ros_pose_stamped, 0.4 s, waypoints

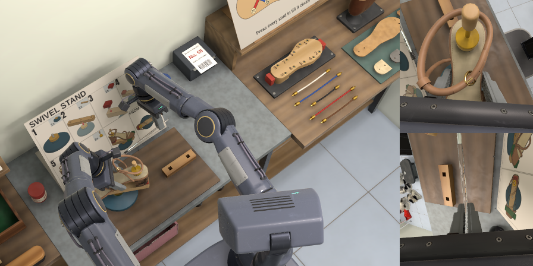R 609 -201 930, -40 -2 -91, 91 4 -41, 4. L 529 11 926, -23 -44 -87, -89 45 0, 51. Base. Camera -161 325 2590, 35 -32 -88, -62 -78 4
right_pose: {position: {x: 0.6092, y: -0.2014, z: 0.9304}, orientation: {x: -0.675, y: -0.708, z: 0.151, w: 0.142}}
right_gripper: {position: 0.0041}
left_pose: {position: {x: 0.5290, y: 0.0111, z: 0.9263}, orientation: {x: 0.507, y: -0.822, z: 0.134, w: 0.221}}
left_gripper: {position: 0.0512}
base: {forward: 0.0000, left: 0.0000, turn_left: 0.000}

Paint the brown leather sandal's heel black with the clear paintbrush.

right_pose: {position: {x: 0.5953, y: -0.1973, z: 0.9268}, orientation: {x: -0.679, y: -0.718, z: 0.115, w: 0.105}}
right_gripper: {position: 0.0000}
left_pose: {position: {x: 0.5292, y: 0.0111, z: 0.9263}, orientation: {x: 0.506, y: -0.823, z: 0.135, w: 0.221}}
left_gripper: {position: 0.0334}
base: {forward: 0.0001, left: -0.0001, turn_left: 0.000}
